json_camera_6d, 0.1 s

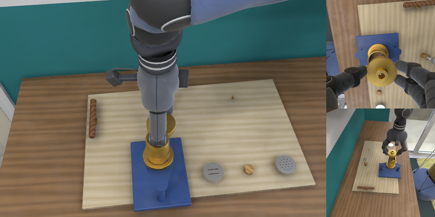R -6 28 632, 2 57 82, 4 -82 57, 51, tips 0 -37 176, 15 36 178, -15 37 178. Camera 1551, -1 -59 -81
{"arm": {"position": [-0.006, 0.028, 0.632], "rotation": [-0.999, -0.024, 0.037, 0.041, -0.818, 0.574], "gripper": 0.051, "thumb": [0.000, -0.037, 0.176], "index": [0.015, 0.036, 0.178], "middle": [-0.015, 0.037, 0.178]}}

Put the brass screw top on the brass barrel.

{"arm": {"position": [-0.005, 0.030, 0.631], "rotation": [-0.999, -0.020, 0.041, 0.041, -0.811, 0.584], "gripper": 0.036, "thumb": [0.000, -0.028, 0.175], "index": [0.015, 0.030, 0.177], "middle": [-0.015, 0.030, 0.177]}}
